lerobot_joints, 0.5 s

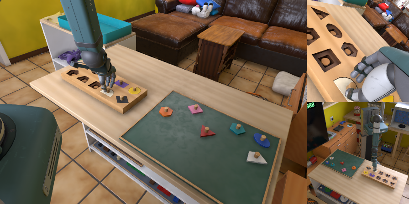R joints 21 57 110 -24 10, 572 -173 62, 5 9 -99, 88 -48 0, 22, tips 15 28 124, 24 65 125, 6 66 125. Torso joints 729. Base. Camera -134 -208 559, 74 -18 -64, -20 -98 5
{"j1.pos": 20.8, "j2.pos": 57.2, "j3.pos": 109.6, "j4.pos": -24.3, "j5.pos": 9.6, "grip.pos": 23, "thumb_x.pos": 15.1, "thumb_y.pos": 28.0, "thumb_z.pos": 124.0, "index_x.pos": 23.9, "index_y.pos": 64.7, "index_z.pos": 124.9, "middle_x.pos": 6.3, "middle_y.pos": 65.8, "middle_z.pos": 125.2, "t1.pos": 728.7, "forward.pos": 0.0, "left.pos": 0.0, "turn_left.pos": 0.0}

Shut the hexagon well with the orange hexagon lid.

{"j1.pos": 29.8, "j2.pos": 52.5, "j3.pos": 113.3, "j4.pos": -22.6, "j5.pos": 1.8, "grip.pos": 23, "thumb_x.pos": 15.2, "thumb_y.pos": 27.3, "thumb_z.pos": 124.1, "index_x.pos": 23.9, "index_y.pos": 64.7, "index_z.pos": 124.8, "middle_x.pos": 6.3, "middle_y.pos": 65.9, "middle_z.pos": 125.1, "t1.pos": 728.7, "forward.pos": 0.2, "left.pos": 0.0, "turn_left.pos": 0.0}
